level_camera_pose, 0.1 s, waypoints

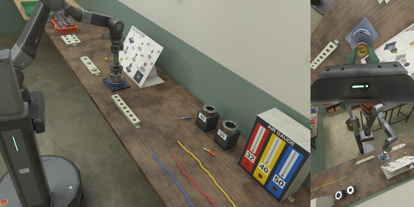R -186 737 1457, 0 100 1, 7 -1 100, 35. Base. Camera 911, 5 58 81, 100 -8 0
R453684614500600501507499600035 B500500500

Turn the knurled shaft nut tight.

R453684614500600500554500584022
